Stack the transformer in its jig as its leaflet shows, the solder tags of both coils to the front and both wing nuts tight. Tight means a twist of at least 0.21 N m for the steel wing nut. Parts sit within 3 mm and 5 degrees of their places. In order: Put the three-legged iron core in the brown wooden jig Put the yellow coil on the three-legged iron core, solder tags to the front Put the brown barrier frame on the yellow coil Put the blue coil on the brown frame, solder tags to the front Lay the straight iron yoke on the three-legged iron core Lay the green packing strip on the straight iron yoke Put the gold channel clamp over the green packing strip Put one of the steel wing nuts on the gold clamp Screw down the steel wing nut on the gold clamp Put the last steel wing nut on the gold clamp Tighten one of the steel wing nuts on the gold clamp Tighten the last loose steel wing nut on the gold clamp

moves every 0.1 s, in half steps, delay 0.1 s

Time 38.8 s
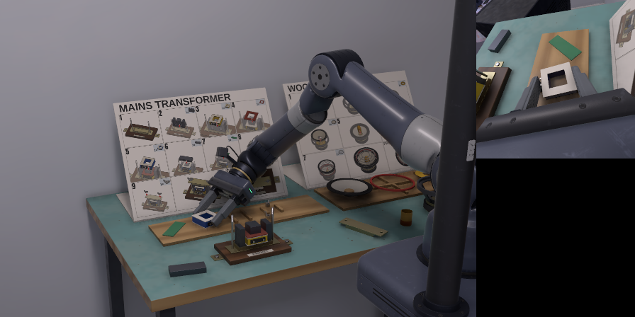C519 R478666614438554443432500574056e551574600

R511444489500508500500
R522432474500512500500
R536434457500514500500
R549448439499516501500
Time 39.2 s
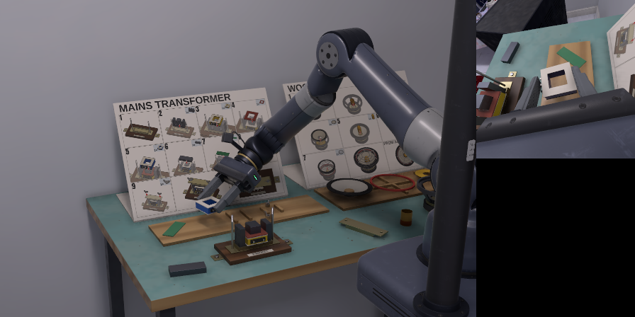C519 R481654610434555448438500579056e554562596

R560466427499518501500
R569482419499520499500
R571494416499520499500
R563504424499516499500
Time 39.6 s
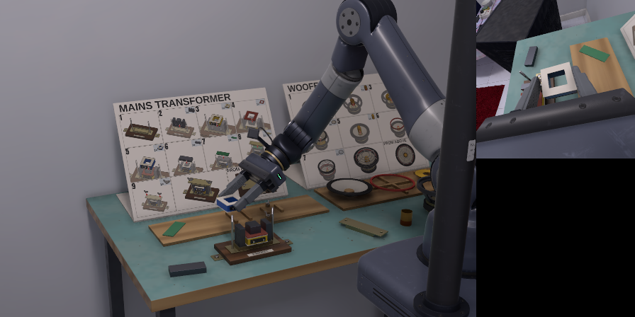C519 R494648594427554458451500587056e562544586

R552508439499512499500
R534510460500508500500
R520510477500504500500
R508504491
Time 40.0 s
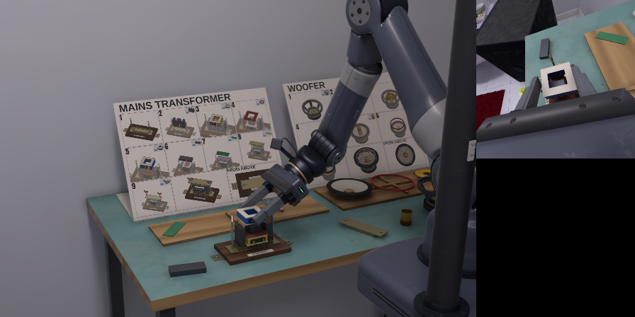C519 R504650583424555465459501591056e565538581

R504500499
hold
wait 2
R501500499
R501502499501500501500
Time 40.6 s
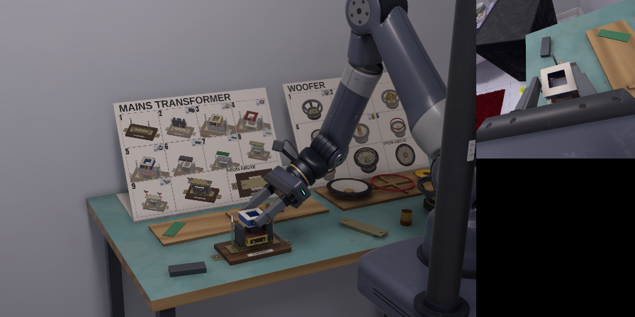C519 R504651582424555465459501591056e565538581

R501506501
R501508501
R503510500
R501510499
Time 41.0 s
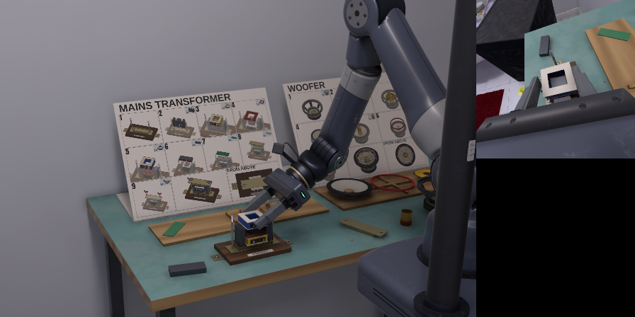C519 R504652582424555465459500591056e565539582

R501510499
R501508499
R503508500
R503510500
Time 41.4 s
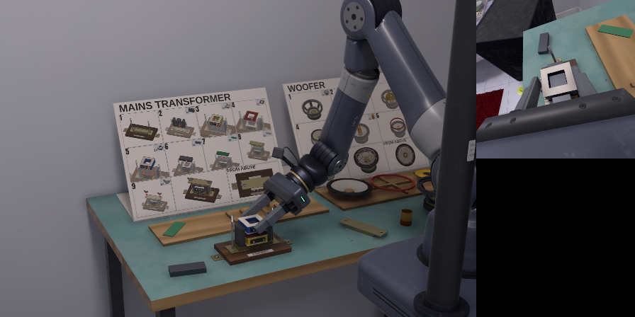C519 R504655582424555465459500591056e563541583

R501510499
R501508499
hold
R503502500
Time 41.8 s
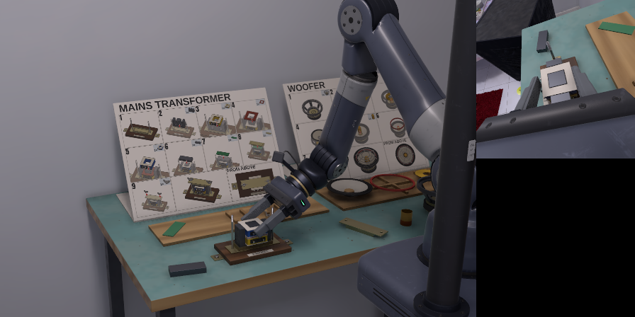C519 R504657582424554465459500591056e562543585

hold
hold
R501498499
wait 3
R503498500500500500515
R503498500500500500510
hold
R501500499
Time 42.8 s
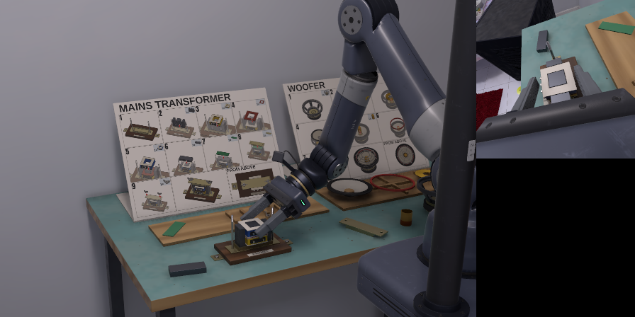C519 R504657582424555465459500591066e563543585

R501498499
R501492499
R499480499501500499500
R493464493504502493500
R480454483506504486495
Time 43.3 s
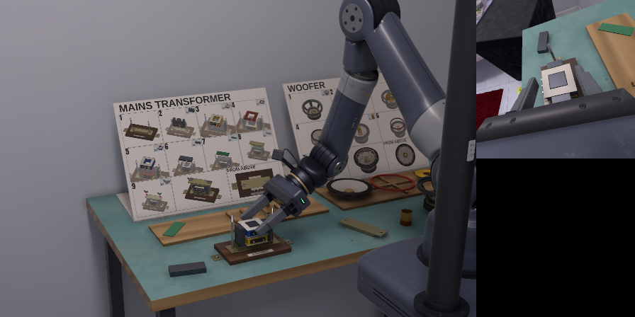C519 R504655582424555466459500591066e563541583

R462454471508506477500
R446462461510508470490
R434476453511510469500
R430492448511510472496
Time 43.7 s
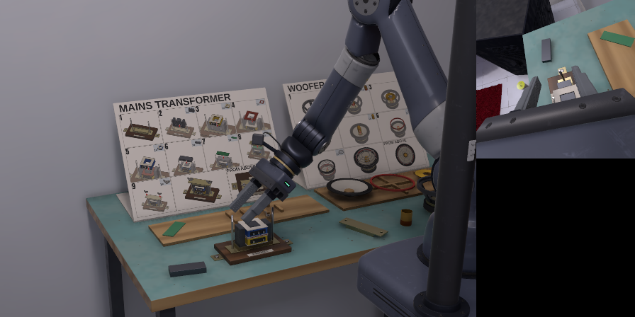C519 R496646576433569472462501593055e564531567

R429504450510510473500
R435516455510510476495
R446534461510510476500
R454550466507510476500
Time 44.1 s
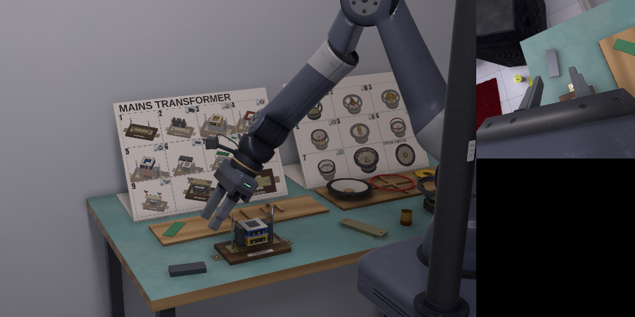C519 R481647566448584483469501595046e557530554

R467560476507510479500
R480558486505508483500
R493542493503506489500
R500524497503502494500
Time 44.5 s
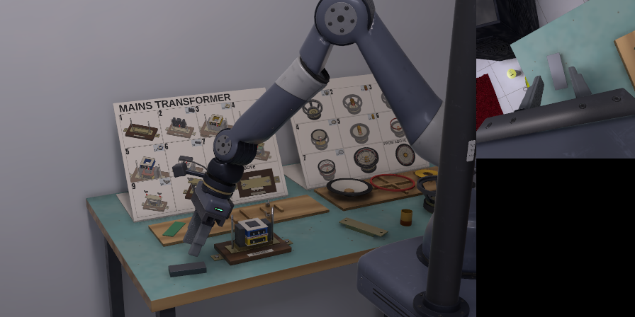C519 R473659560461592490475500597046e544538550

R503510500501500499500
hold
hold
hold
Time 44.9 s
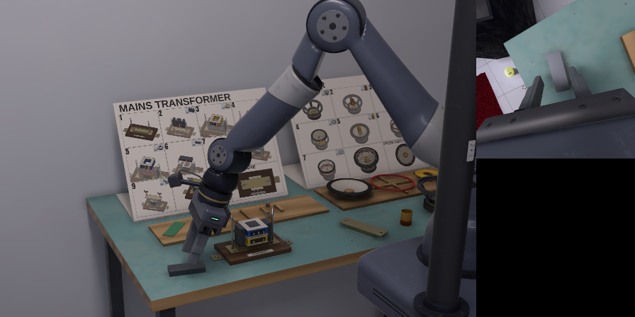C519 R472663560464593492476500597046e542540550

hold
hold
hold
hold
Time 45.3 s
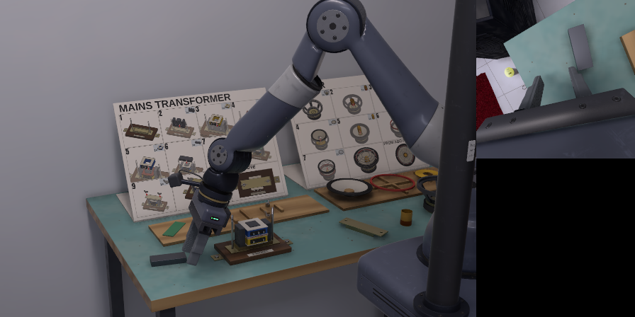C519 R472663560464593492476500597046e542540550

hold
R496496507499500504500
R487496513497500509500
R478494523496500513500
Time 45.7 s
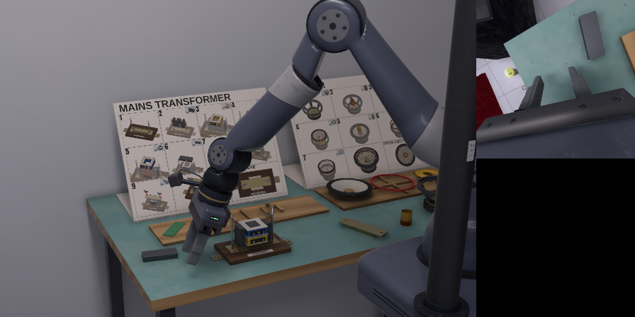C519 R472663561463592491476500597046e542540551

R466492531493500518500
R458490543493498524500
R452488549495498528500
R458490546493500527500
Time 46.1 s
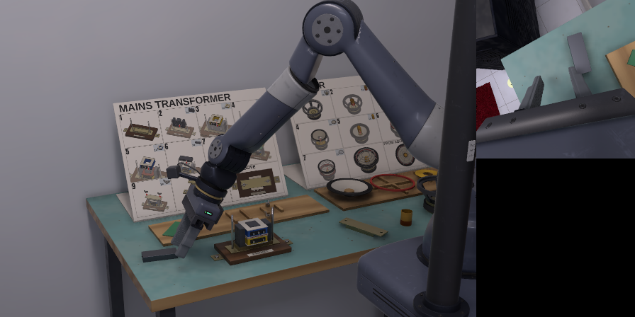C519 R464661567451586487476501597046e541543556

R466496537495500523500
R478500526499500516500
R489502514500502508500
R497500506
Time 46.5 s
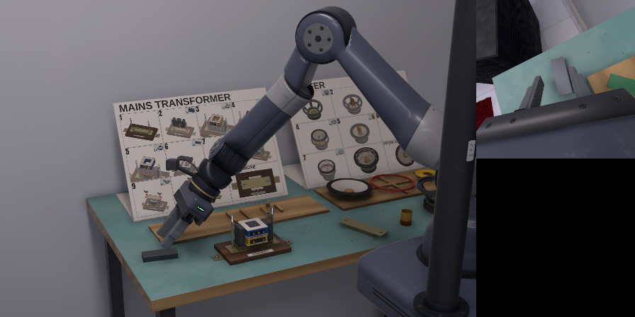C519 R456661575438577484476500597046e539548563

hold
hold
R499504499
R494510497500498500500
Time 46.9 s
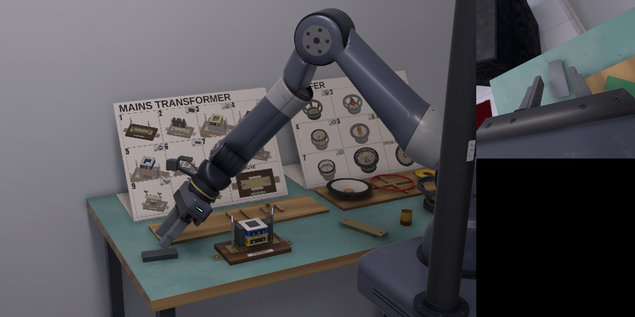C519 R456661576436576485476500597046e539549563

R490516496
R490522496
R493522499500500503500
R499520499
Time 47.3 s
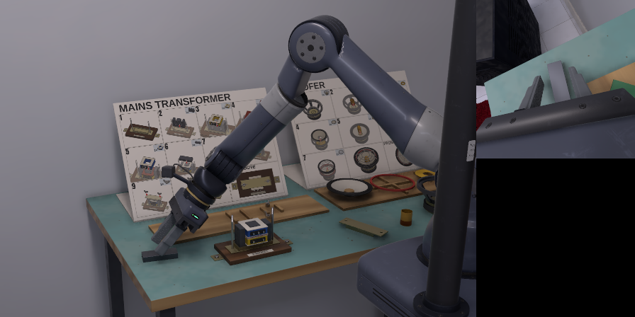C519 R453665576437576484475500597046e536552564

R500514500
R501510499
hold
hold
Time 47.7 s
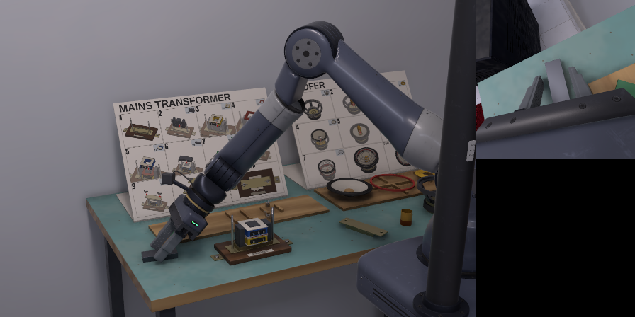C519 R453669576436575484476500597046e534555564

hold
R503498500500500500471
hold
hold
hold
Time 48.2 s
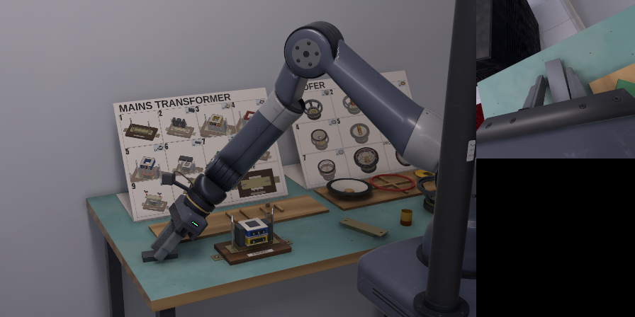C519 R453669576436575484476500597033e534555564

hold
hold
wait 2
R501492499
R501484499
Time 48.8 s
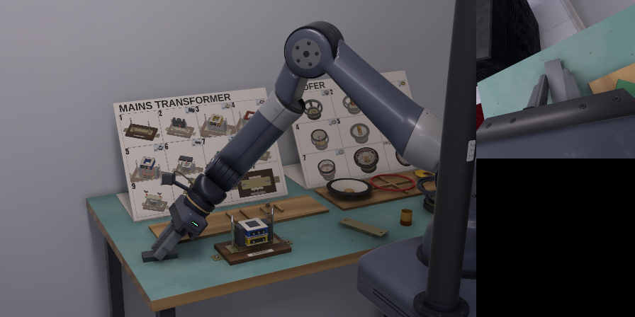C519 R453669576436575484476500597027e534555564

R500462500
R500442500
R501416499
R501398499500498500500
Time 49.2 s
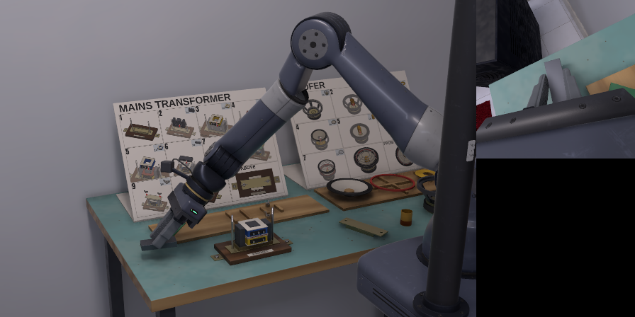C519 R453660576436575484476500597027e537550563

R508390500
R517396503
R538412507500498500500
R561440509500494500500
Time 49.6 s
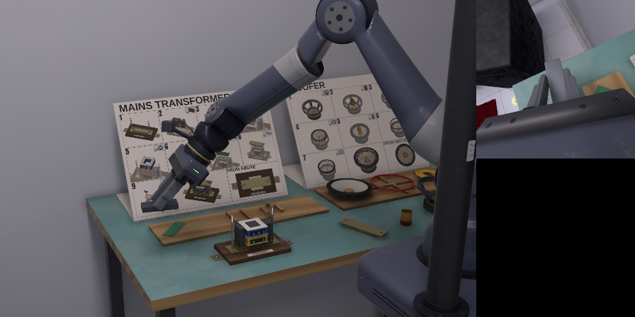C519 R455637576436575483475500597027e548538558

R585466513500490500500
R605486516500488500500
R615496517499488499500
R618500517500488497500
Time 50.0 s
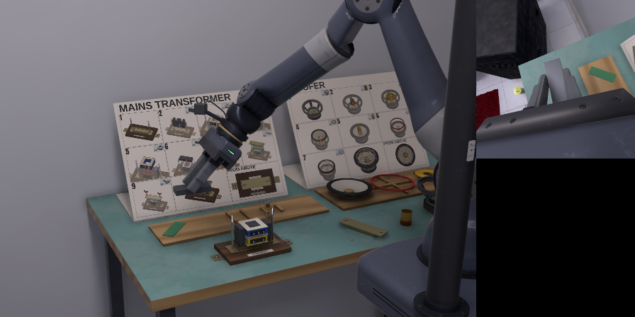C519 R475631579438575479468500595027e561529558

R613506516501488499500
R602514513500490500500
R582532511499492499500
R555548507499494499500
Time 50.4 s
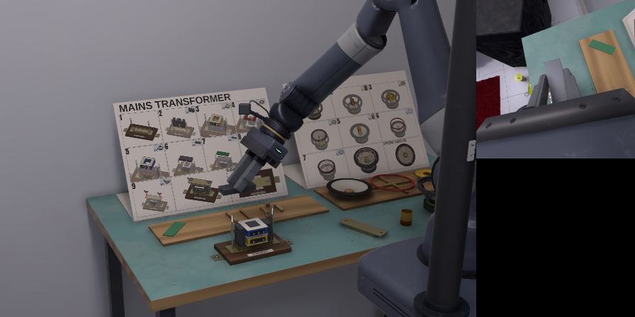C519 R498633582440576474461500592027e572524560

R533560504500496500500
R516560501
R506546500
R503530500
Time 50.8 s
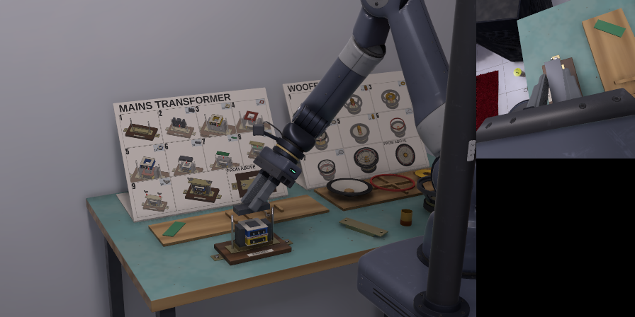C519 R503646583441576472458501591027e569528567

R503512500
hold
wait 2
R504500499
R506502497499502501500
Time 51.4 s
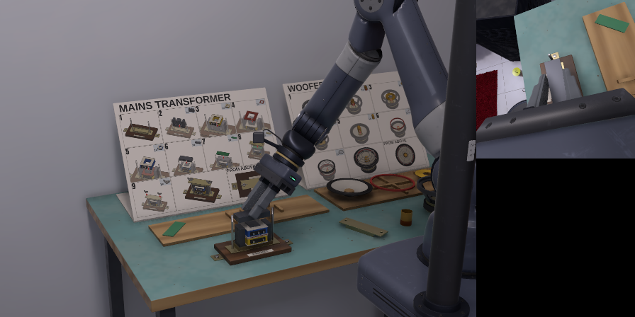C519 R503649583441576473458501591027e567530569

R506504497
R504506499
R503506500
R501506499
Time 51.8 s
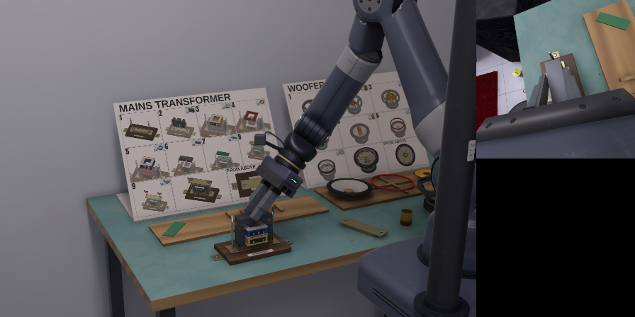C519 R504650583440575473459501591027e567531570

R501506499
R501508499
R503506500
R503506500
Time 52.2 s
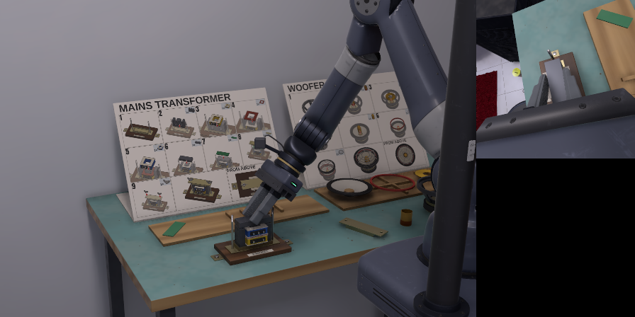C519 R504652583440575473459501591027e565532571

hold
R503498500500500500500
hold
hold
hold
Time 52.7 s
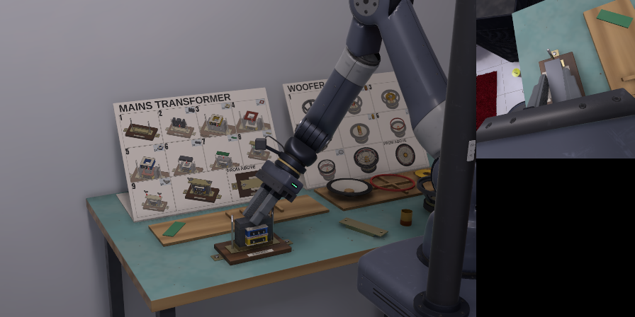C519 R504652583440575473459501591027e565532571

hold
hold
R500498500500500500514
R500498500500500500510
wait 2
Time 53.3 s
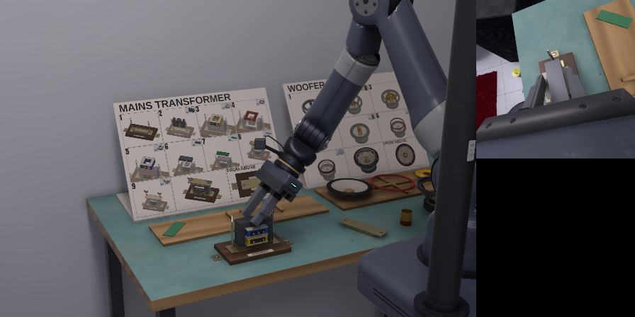C519 R504652583440575472459501591037e565532571

R503498500
R503490500
R499478501503504500500
R489466506510516498500
R477458512514530497505
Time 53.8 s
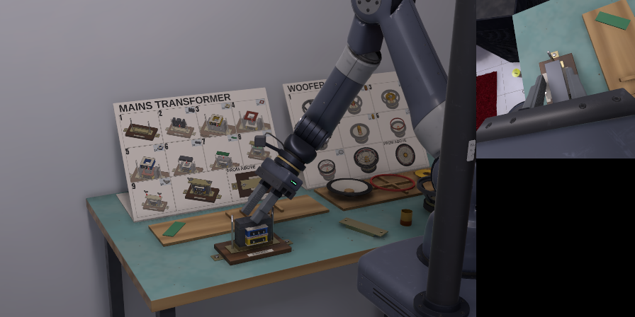C519 R504650583440575474460500592037e567531570

R462458522518544498500
R448466530521554498500
R442478530520558500500
R444486529516556501500
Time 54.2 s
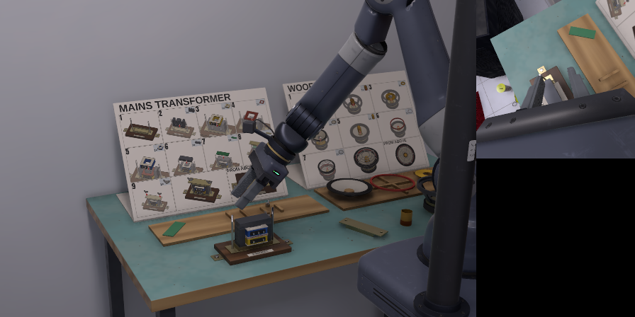C519 R495642587438578503490488599042e569525558

R449492526513550501500
R455496523511544503503
R455496523511544506500
R452494523511548508500
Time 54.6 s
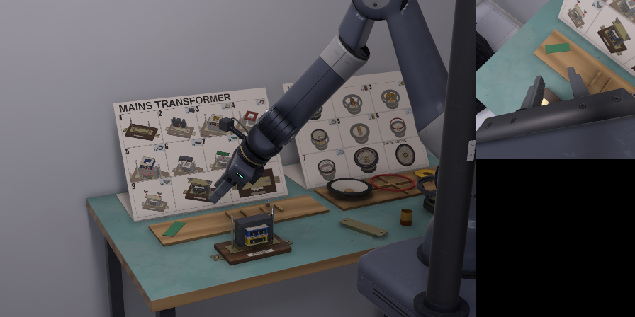C519 R484641593444576534527478594045e561527552

R449494526511554511500
R448498527510558513500
R447502529511564514500
R451508525511568517500
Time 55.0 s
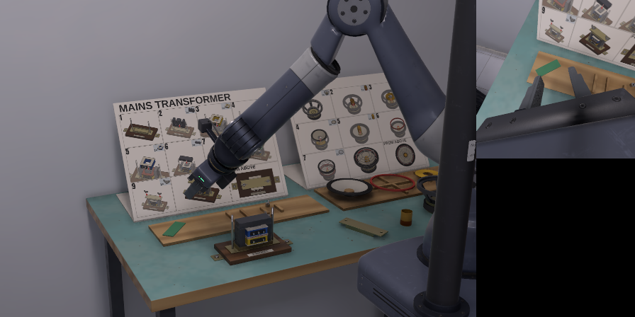C519 R472640599458569559563475574045e548534549

R458518520511568520500
R463526517511568520500
R473534513510564518500
R483538509509562520500
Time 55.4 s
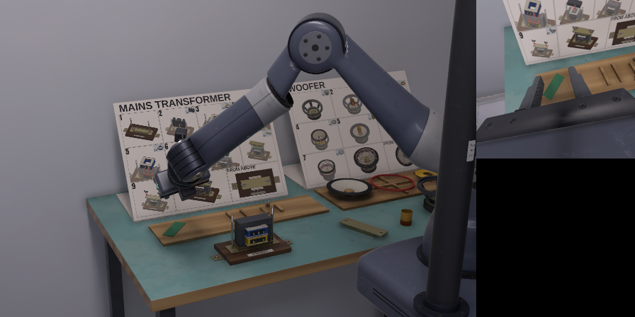C519 R462644604486559580593481530045e531551546

R489544506509560520500
R496544501506554517500
R500542500506544514500
R504536499504532510500
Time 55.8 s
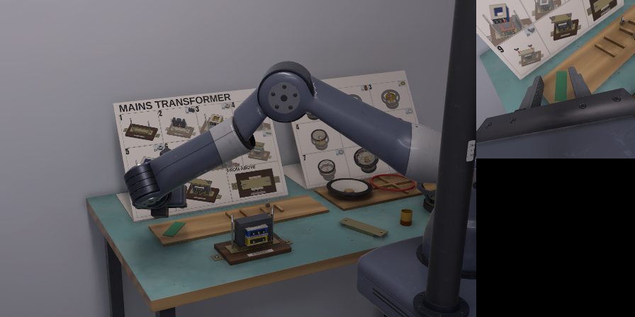C519 R459654605516555582599494485045e519573546

R504526499501520507500
R504516499501510504500
hold
R503500500500500500500
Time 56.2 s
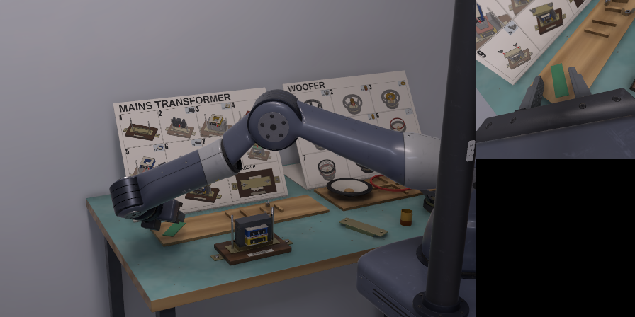C519 R459660605527554580595500468045e515584546

hold
hold
R503500506
R506506511
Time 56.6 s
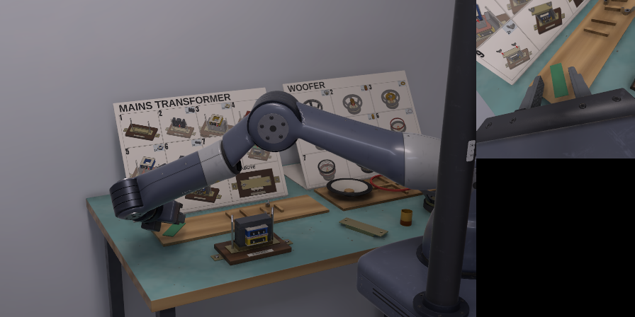C519 R459660605527554580595500468045e515584546

R507514518499500501500
R507520518
R506522514
R504520507
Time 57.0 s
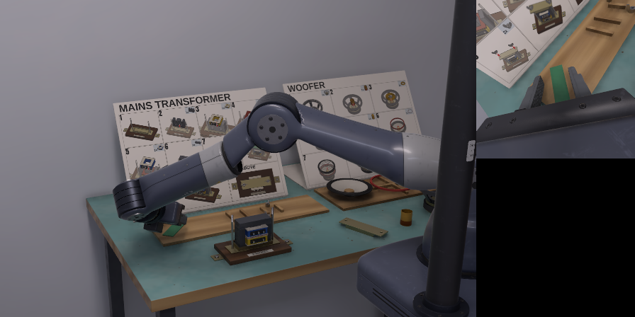C519 R460663608527555579595500468045e515586548

R503516503
R501510501
hold
hold
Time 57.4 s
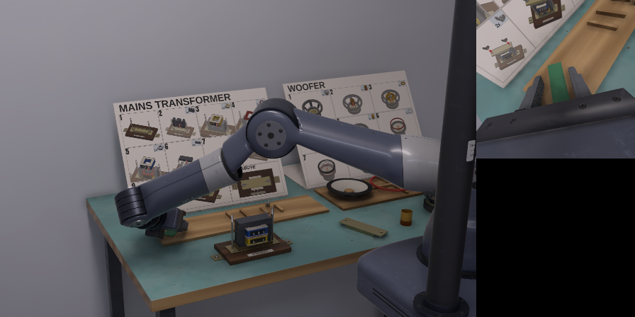C519 R461667609527555579595500468045e515589549

R503498500500502500471
hold
R503500500
hold
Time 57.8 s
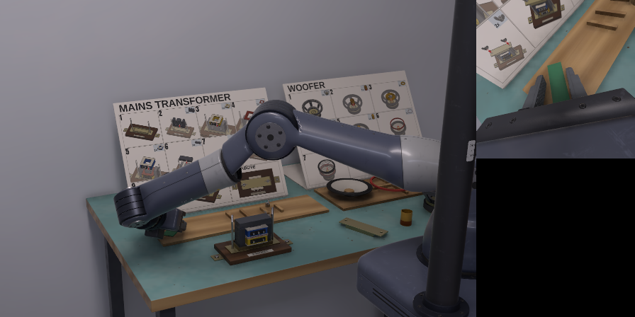C519 R461667609528555579594500467033e515590549

hold
hold
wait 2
R501494499500498500500
R501486499500496500500
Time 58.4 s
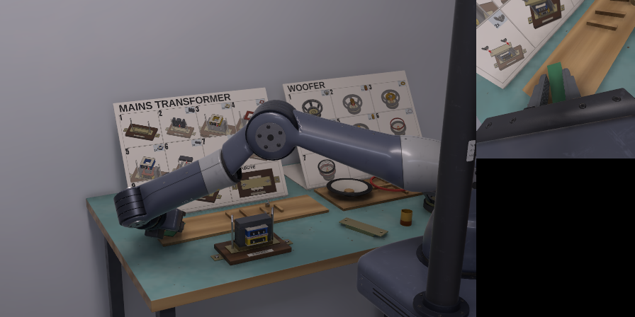C519 R461667609528554579594500467026e515590549

R500472500497488497500
R499462501494476494500
R500452503491460489500
R503444500489446483500
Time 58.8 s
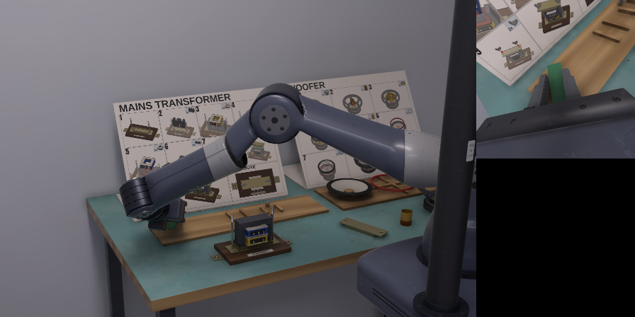C519 R460661610518556581598495481026e516581549

R510442493487436482500
R517444489486428483500
R527446484484422485500
R538452478486422486500
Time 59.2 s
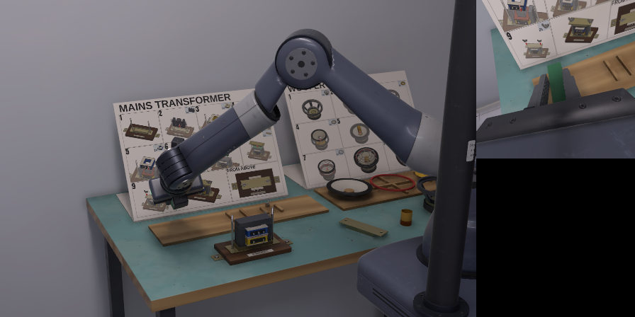C519 R462649608485563576593483532026e528556549

R546460473487422487500
R553468468487424490500
R556478466489430494500
R556486466490438496500
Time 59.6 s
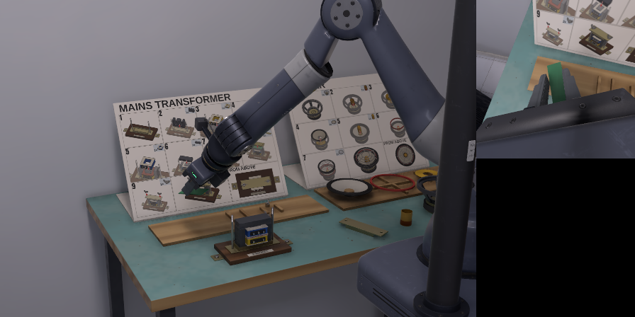C519 R473641602453572551558482579026e548535552

R553494468490446499500
R548500474492452503500
R549502475493454504500
R552502475490452507500
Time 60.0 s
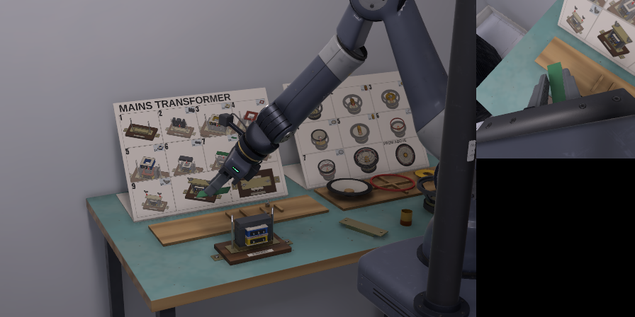C519 R484639595438574524522487597026e562527555

R558502470489448511500
R561502467487446516500
R561508467486448520500
R559516468485450521500
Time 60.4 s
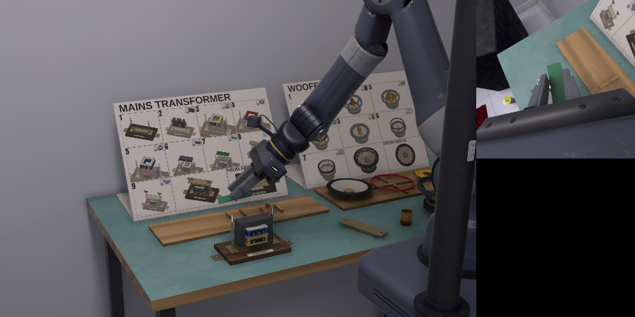C519 R496640588427568492484495599026e569526562

R544522476486462520500
R530524484487474516500
R515524493492486509500
R506520497496494504500
